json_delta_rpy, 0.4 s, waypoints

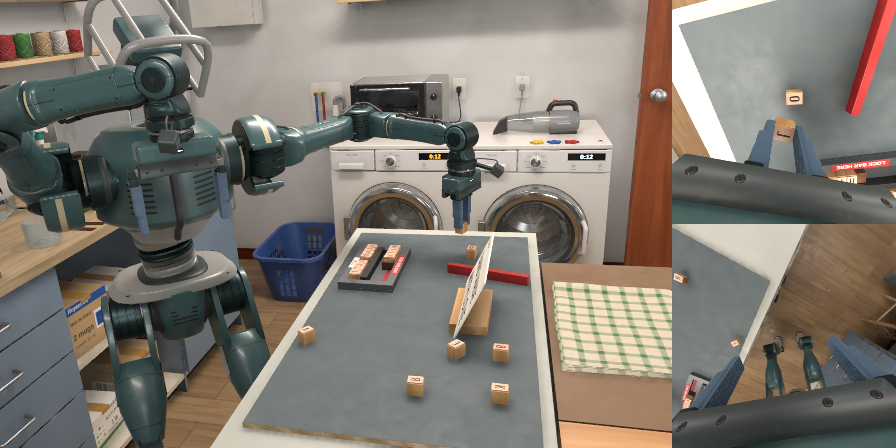R 478 -44 1174, 0 0 -100, 0 -100 0, 110. L 224 650 952, -1 1 -100, 44 -90 -1, 25. Base. Camera 1383 -195 1456, -86 38 -33, 42 90 -7

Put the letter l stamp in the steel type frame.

{"left": {"position": {"x": 11.1, "y": -113.6, "z": -3.5}, "rotation": {"roll": -1.0, "pitch": -0.2, "yaw": -33.3}, "grip": 0.17}}
